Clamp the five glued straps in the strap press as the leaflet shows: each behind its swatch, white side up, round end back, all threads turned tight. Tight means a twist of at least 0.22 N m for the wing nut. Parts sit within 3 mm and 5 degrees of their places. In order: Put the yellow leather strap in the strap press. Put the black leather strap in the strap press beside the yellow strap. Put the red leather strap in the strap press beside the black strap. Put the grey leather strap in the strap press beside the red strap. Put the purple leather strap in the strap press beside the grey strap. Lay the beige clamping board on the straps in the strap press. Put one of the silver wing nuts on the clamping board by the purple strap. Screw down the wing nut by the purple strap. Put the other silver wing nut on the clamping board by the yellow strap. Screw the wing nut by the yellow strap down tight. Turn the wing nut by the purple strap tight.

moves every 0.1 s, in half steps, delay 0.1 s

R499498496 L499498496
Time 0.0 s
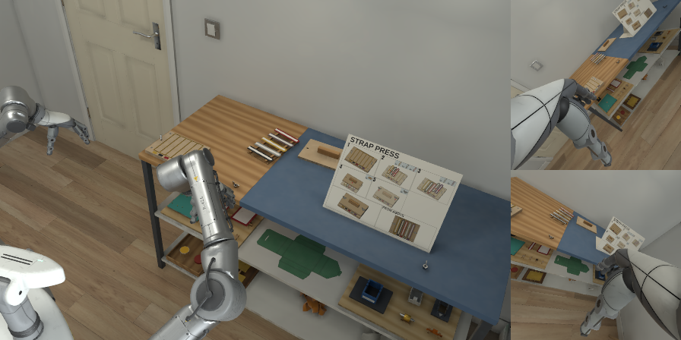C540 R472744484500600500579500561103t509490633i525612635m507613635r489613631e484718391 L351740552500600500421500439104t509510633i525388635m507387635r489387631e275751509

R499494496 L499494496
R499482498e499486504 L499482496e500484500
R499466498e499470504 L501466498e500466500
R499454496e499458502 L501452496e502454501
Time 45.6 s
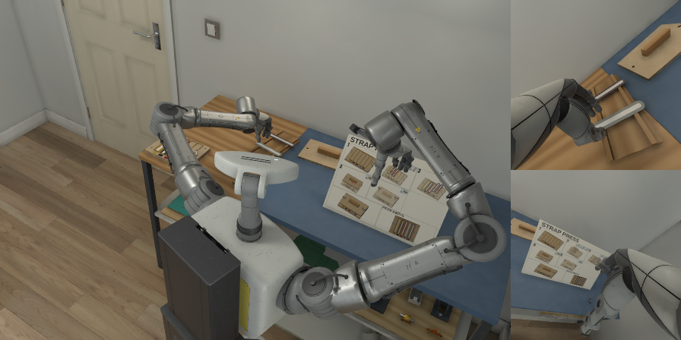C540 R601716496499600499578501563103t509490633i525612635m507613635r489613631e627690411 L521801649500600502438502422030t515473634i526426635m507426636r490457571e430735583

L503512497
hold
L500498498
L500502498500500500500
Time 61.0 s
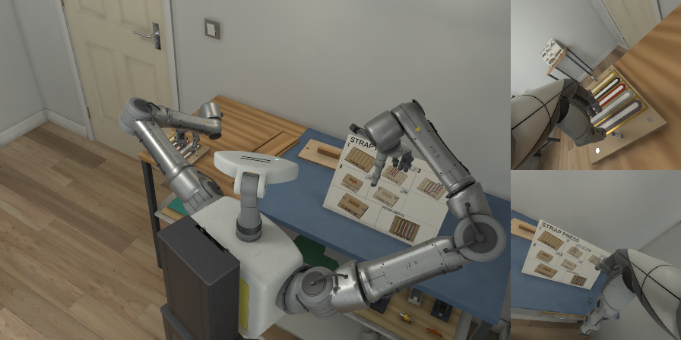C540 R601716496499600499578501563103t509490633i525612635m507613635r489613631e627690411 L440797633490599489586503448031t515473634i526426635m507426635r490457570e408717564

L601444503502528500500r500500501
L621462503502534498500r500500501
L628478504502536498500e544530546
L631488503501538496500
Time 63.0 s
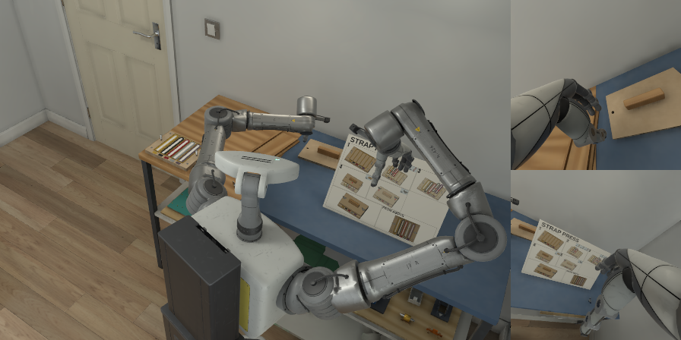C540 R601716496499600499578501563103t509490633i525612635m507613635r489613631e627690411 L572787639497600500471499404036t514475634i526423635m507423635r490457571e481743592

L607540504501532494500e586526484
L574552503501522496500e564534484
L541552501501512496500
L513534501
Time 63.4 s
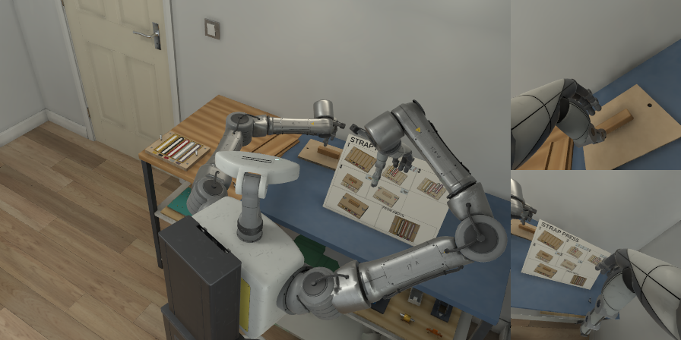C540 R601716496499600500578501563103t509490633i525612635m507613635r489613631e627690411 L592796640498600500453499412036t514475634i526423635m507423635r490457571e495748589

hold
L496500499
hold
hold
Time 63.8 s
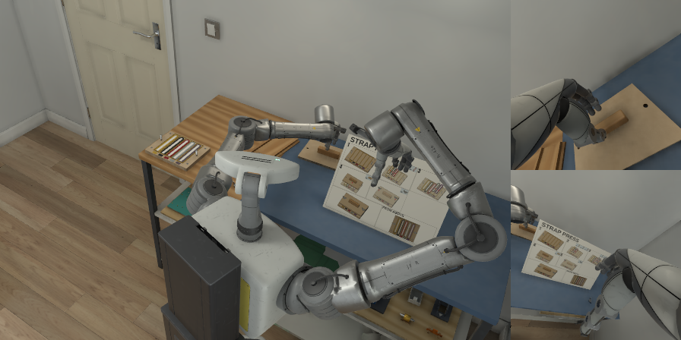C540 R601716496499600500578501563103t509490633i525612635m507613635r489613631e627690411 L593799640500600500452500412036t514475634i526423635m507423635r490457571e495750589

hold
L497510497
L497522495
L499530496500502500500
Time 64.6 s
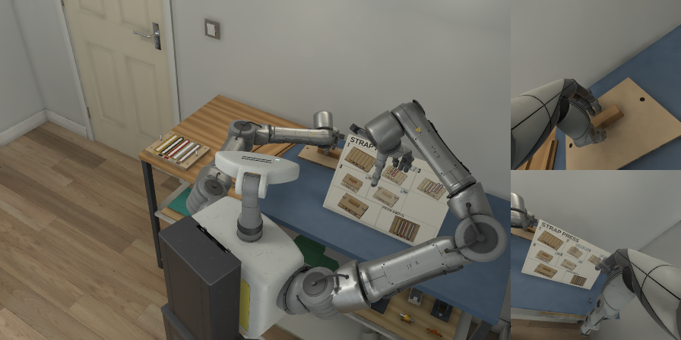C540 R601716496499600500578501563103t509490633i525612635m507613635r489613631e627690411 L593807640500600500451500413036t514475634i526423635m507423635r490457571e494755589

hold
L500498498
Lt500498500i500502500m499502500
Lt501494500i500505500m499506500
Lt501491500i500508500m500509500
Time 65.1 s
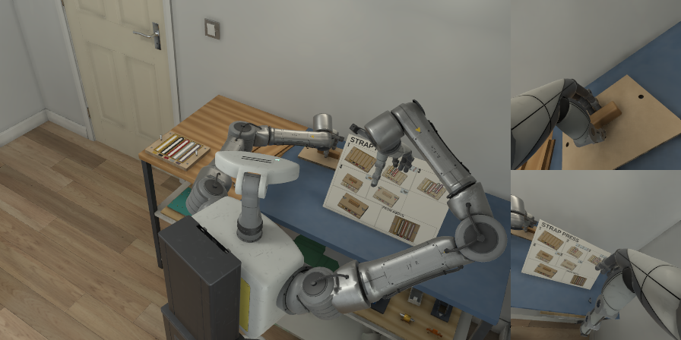C540 R601716496499600500578501563103t509490633i525612635m507613635r489613631e627690411 L593809640500600500451500413032t515473634i526425635m507425636r490457571e494755589

Lt502490500i500510500m500510500
Lt501496500i500505500m500506500
Lt500501500i500505500m500501500
Lt500495498i499503499m500504498
Lt501486496i498506498m500507497r500500497
Lt502478493i498509497m499511496
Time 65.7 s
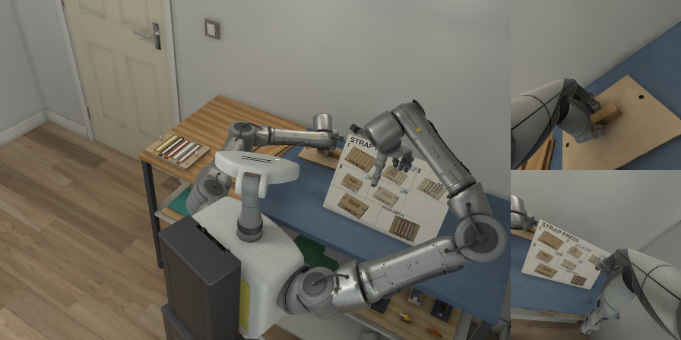C540 R601716496499600500578501563103t509490633i525612635m507613635r489613631e627690411 L593809640500600500451500413019t516468634i526433636m507433636r490457571e494755589

Lt502478493i498510497m499511496r500500497
L498494498t502478493r500500497
L498486498t502479493m500511495r500500497
L500474498t502479493r500500497
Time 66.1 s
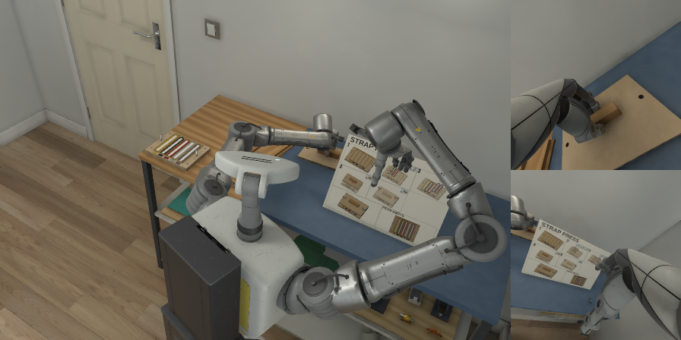C540 R601716496499600500578501563103t509490633i525612635m507613635r489613631e627690411 L593809640500600500451500413017t516466634i525433636m506433636r490457567e494755589

L499464496t502479493r500499497
L499464496t502479493r500499497
L500474498t502479493r500499497
L500486498t501479493
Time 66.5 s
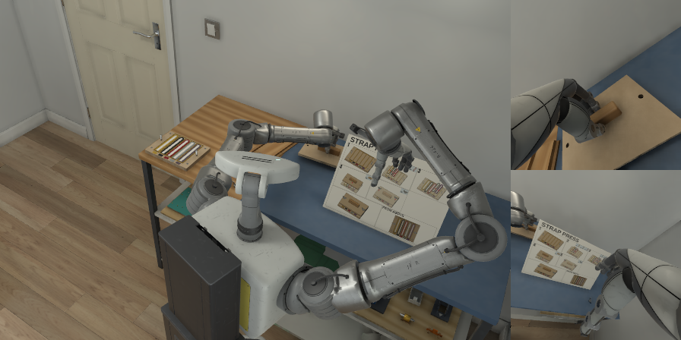C540 R601716496499600500578501563103t509490633i525612635m507613635r489613631e627690411 L593803639500600500451500413017t516466634i525433636m507433636r490456563e494752589

Lt501479493r499499498
Lt501479493
L498490498t501479493r500498499
L491464498500504500500t501479493
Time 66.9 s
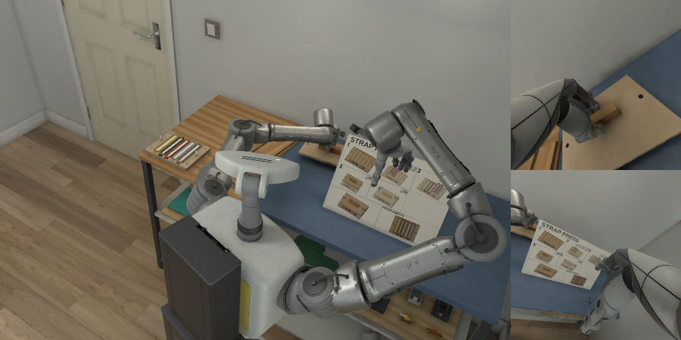C540 R601716496499600499578501563103t509490633i525612635m507613635r489613631e627690411 L593803640500600500451500413017t516466634i525433636m507433636r489454560e494752589

L482438500500512500500t501479493e483464506
L455426501500530500500t501479493
L431430502500548500500t501479493
L417448505500556500500t501479493
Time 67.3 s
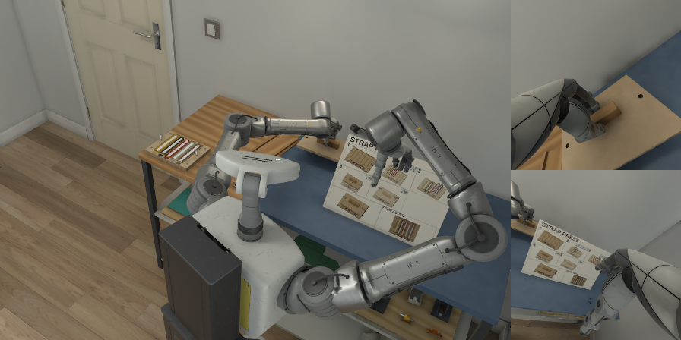C540 R601716496499600500578501563103t509490633i525612635m507613635r489613631e627690411 L587791640500600500439500421017t516466634i525433636m507433636r489453560e483744591

L418468507498558500500t501479493
L431484504498550500500t501479493
L449490503498538498500t501479493
L473494500498520500500t501479493
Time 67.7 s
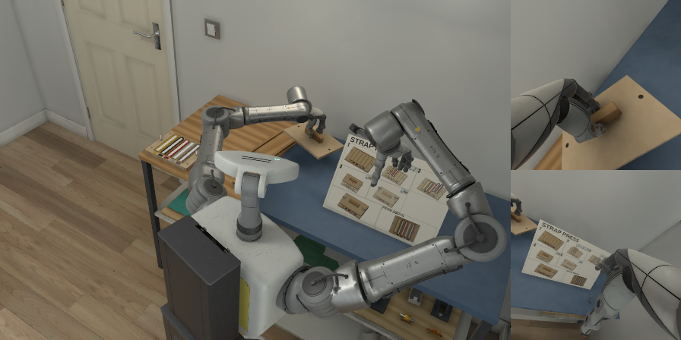C540 R601716496499600499578501563103t509490633i525612635m507613635r489613631e627690411 L571786641500600501414500449017t516466634i525433636m507433636r489453560e468741592

L489496498t501479493i499510497
L499496496500502500500t501479493
Lt501479493
Lt501479493
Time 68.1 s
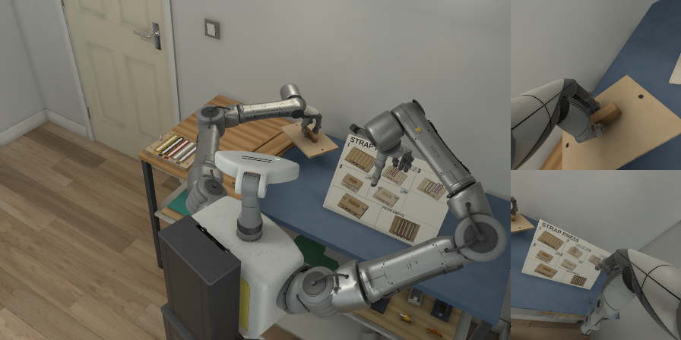C540 R601716496499600499578501563103t509490633i525612635m507613635r489613631e627690411 L569786642500600500411500454017t516466634i526433636m507433636r489453560e467741592

Lt500479493
Lt500479493
Lt500479493 B499501503
Lt500479493 B496504513
Lt500479493 B492507528
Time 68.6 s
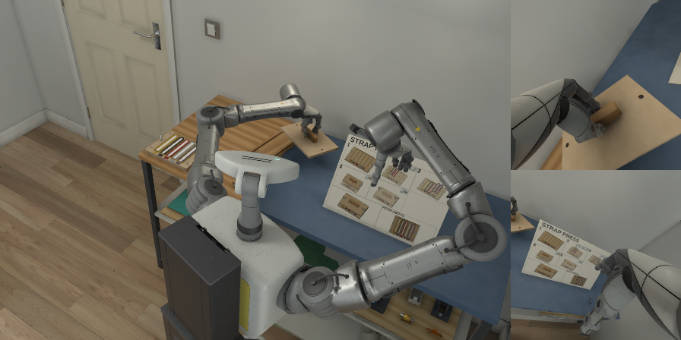C540 R601716497499600500577501564103t509490633i525612635m507613635r489613631e627690413 L568786642500600500411500454017t516466634i526433636m507433636r489453560e463741592

Lt500479493 B487511542
Lt500479493 B483514554
Lt500479493 B480516564
Lt500479493 B479518571
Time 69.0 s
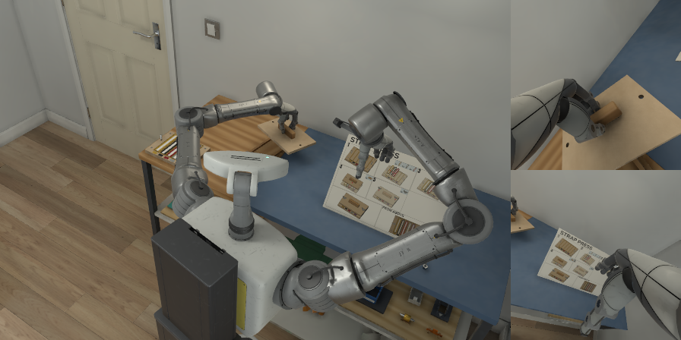C540 R584716510499600499568501573103t509490633i525612635m507613635r489613631e620690433 L532786650500600500418500442017t516466634i526433636m507433636r489453560e432741585

Lt500479493 B477519574
Lt500479493 B477519575
Lt500479493 B478518572
Lt500479493 B480517567
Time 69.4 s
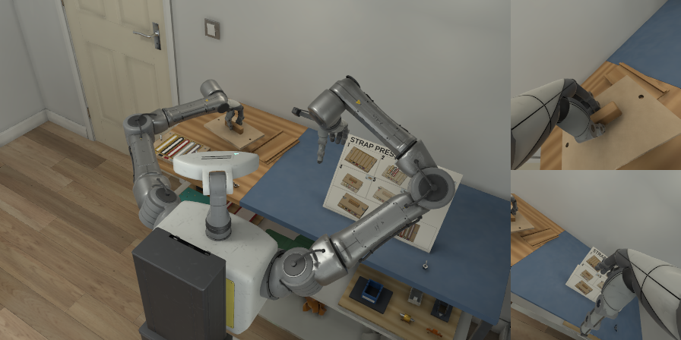C540 R553716528500600499551501586103t509490633i525612635m507613635r489613631e606690460 L473786653500600500432500426016t516466634i526433636m507433636r489453560e389741568

Lt500479493 B482514557
Lt500479493 B486512545
Lt500479493 B490508532
Lt500479493 B495504517
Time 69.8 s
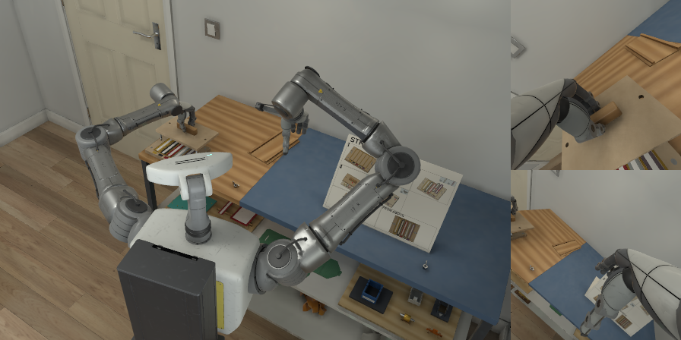C540 R530716535500600499537501593103t509490633i525612635m507613635r489613631e595690474 L431786646500600500445500417016t516466634i526433636m507433636r489453560e365741552

Lt500479493
Lt500479493
Lt500479493
Lt500479493
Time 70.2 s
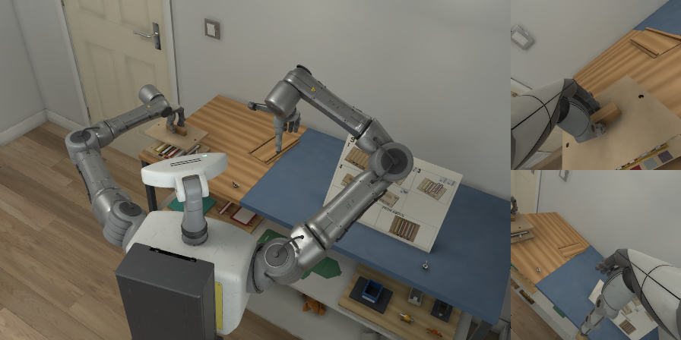C540 R528716536499600499535501594103t509490633i525612635m507613635r489613631e594690475 L427786646500600500446500416016t516466634i526433636m507433636r489453560e363741551

Lt500479493
Lt500479493
Lt500479493
Lt500479493
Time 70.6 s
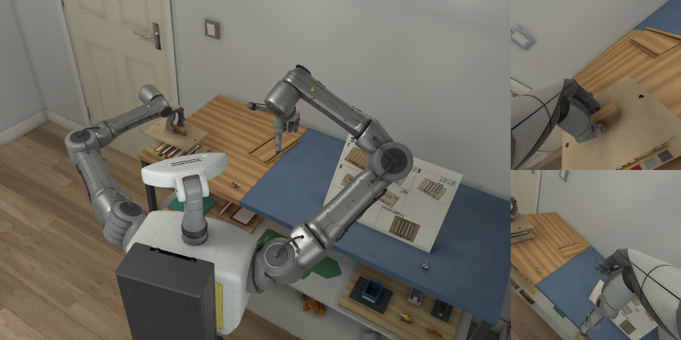C540 R527716536500600499535501594103t509490633i525612635m507613635r489613631e594690476 L427786645500600500446500416016t516466634i526433636m507433636r489453560e363741551

Lt500479493
Lt500479493
L501498496t500479493
L501514496t500479493
L504530495t500479493
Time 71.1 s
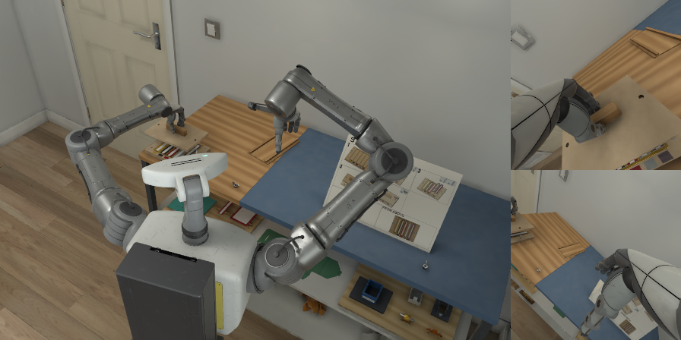C540 R528716536500600499535501594103t509490633i525612635m507613635r489613631e594690475 L427787645500600500446500416016t516466634i526433636m507433636r489453560e363742551

L504536495t500479493
L504532495t500479493i499509497
L504516495t500479493
Lt500479493
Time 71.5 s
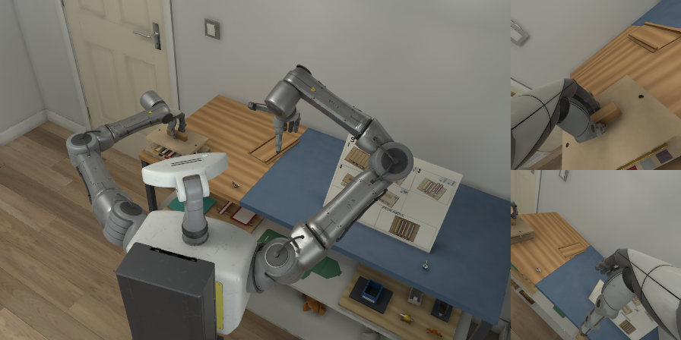C540 R528716536500600499535501594103t509490633i525612635m507613635r489613631e594690475 L427794645500600500446500416017t516466634i526433636m507433636r489453560e363745551

Lt499479493
Lt499479493
L501496498t499479493
L501500498t499479493
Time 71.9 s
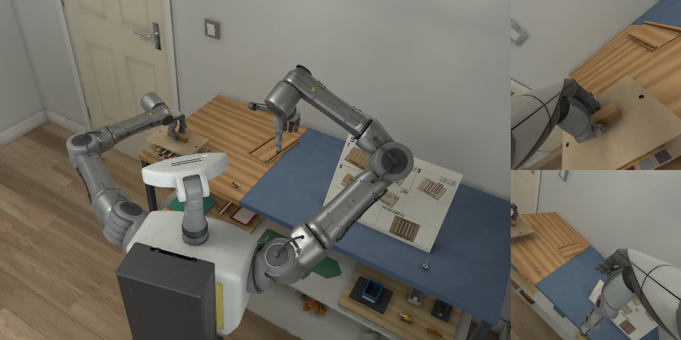C540 R528716536500600499535501594103t509490633i525612635m507613635r489613631e594690475 L427795645500600500446500416016t516466634i526433636m507433636r489453560e363745551

L501504498t499479493
L501506498t499479493
L501508498t499479493
L501506498501500498500t499479493
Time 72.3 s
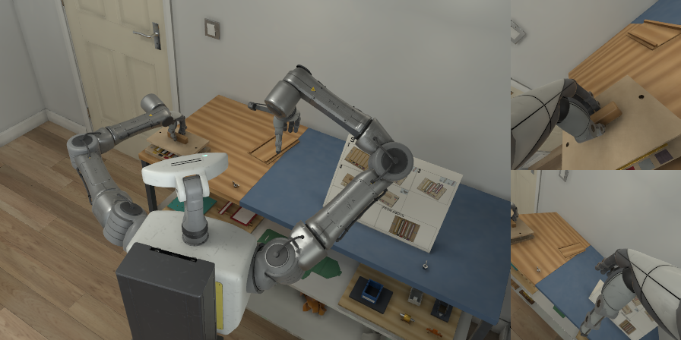C540 R528716536500600499535501594103t509490633i525612635m507613635r489613631e594690475 L427797645500600500446500416016t516466634i526433636m507433636r489453560e363747551

L501506498t499479493
L501506498t499479493
L501508496t499479493
L501506496t499479493
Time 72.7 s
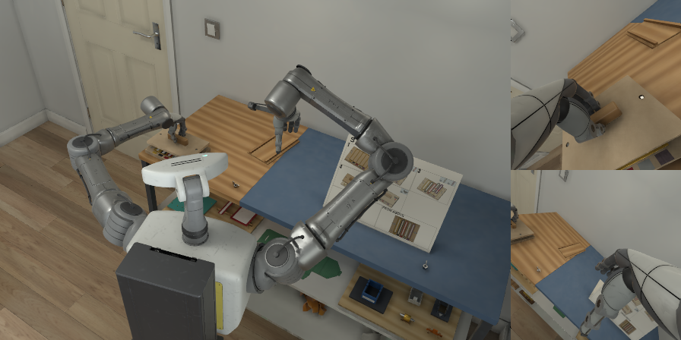C540 R528716536500600499535501594103t509490633i525612635m507613635r489613631e594690475 L427799645501600500446500416016t516466634i526433636m507433636r489453560e363748551

L501506496t499479493
L501506498t499479493
L501506498t499479493
L501506496t499479493
